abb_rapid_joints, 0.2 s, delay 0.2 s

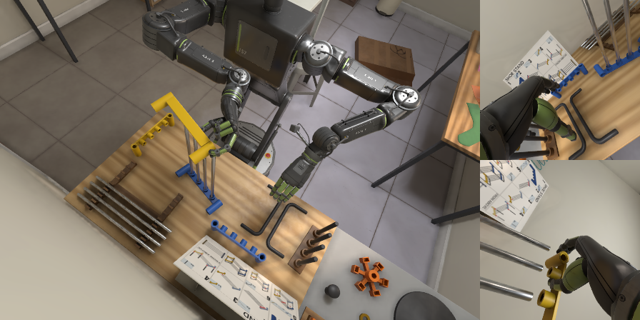R joints 101 3 -96 101 12 -78 17, 554 118 444, 94 -31 -15, 32 94 10, 57, tips 16 12 124, 24 83 125, 6 84 125, -9 40 59, -20 38 54. L joints 59 93 -70 126 59 -43 37, 421 361 222, 12 0 -99, -98 17 -12, 96, tips 15 12 123, 21 -106 124, 4 -106 125, -13 -107 122, -28 -104 102. Torso joints 453. Base. Camera 833 334 1037, -43 -17 -89, -55 83 11
T_ROB_R: MoveAbsJ [101.3,3.2,-95.8,101.2,11.8,-77.8,16.6], vmax, fine, tool0;
T_ROB_R: g_MoveTo 56.9;
T_ROB_R: Set_thumb [15.8,11.7,124.2];
T_ROB_R: Set_index [24.3,83.3,125.4];
T_ROB_R: Set_middle [6.2,83.9,125.1];
T_ROB_R: Set_ring [-9.5,39.6,58.5];
T_ROB_R: Set_little [-20.4,37.8,53.8];
T_ROB_L: MoveAbsJ [59.2,92.8,-69.8,126.2,58.9,-42.8,37.0], vmax, fine, tool0;
T_ROB_L: g_MoveTo 96.0;
T_ROB_L: Set_thumb [15.0,12.0,123.1];
T_ROB_L: Set_index [21.1,-105.7,124.2];
T_ROB_L: Set_middle [4.0,-106.2,125.3];
T_ROB_L: Set_ring [-12.5,-106.9,121.5];
T_ROB_L: Set_little [-28.1,-104.4,102.2];
Set_torso [453.0];
Set_base [0.0,0.0,0.0];

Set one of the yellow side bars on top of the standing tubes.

T_ROB_R: MoveAbsJ [96.2,-3.3,-97.4,94.8,1.2,-75.8,12.4], vmax, fine, tool0;
T_ROB_R: g_MoveTo 42.3;
T_ROB_R: Set_thumb [16.3,37.4,119.6];
T_ROB_R: Set_index [22.5,69.3,123.6];
T_ROB_R: Set_middle [6.1,69.8,122.3];
T_ROB_R: Set_ring [-9.7,39.9,58.9];
T_ROB_R: Set_little [-19.7,37.7,53.9];
T_ROB_L: MoveAbsJ [59.2,92.6,-69.7,126.3,58.8,-43.0,37.2], vmax, fine, tool0;
T_ROB_L: Set_index [21.1,-105.6,124.2];
Set_base [0.0,0.1,0.0];
